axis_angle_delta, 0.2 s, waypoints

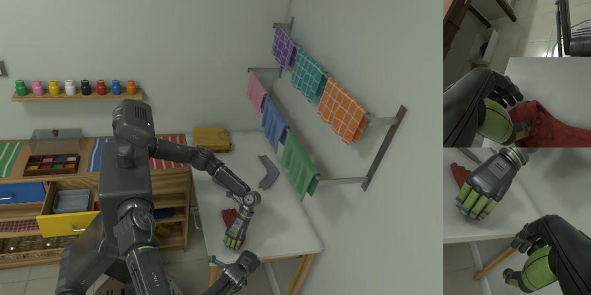R 429 -250 266, 19 18 -97, 68 68 26, 34, tips 15 22 124, 22 71 125, 4 71 125, -13 72 122, -28 74 109. L 437 -69 196, 8 6 -99, 76 64 10, 33, tips 15 -23 124, 21 -71 125, 4 -70 125, -13 -72 121, -27 -73 109. Base. Camera 68 -898 1383, 25 76 -60, 97 -24 10

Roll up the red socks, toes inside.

right position: 0.0 0.0 0.0; gripper: 3.4; thumb: 0.0 0.0 0.0; index: 0.0 0.0 0.0; middle: 0.0 -0.1 0.0; ring: 0.0 0.0 0.0; little: 0.0 0.0 0.0
left position: 0.2 0.1 -0.7; rotation: 0.29 -0.95 -0.09 0.1; thumb: 0.0 0.0 0.0; index: 0.0 -0.1 0.0; middle: 0.0 0.0 0.0; ring: 0.0 0.0 0.0
base: 0.0 0.0 0.0
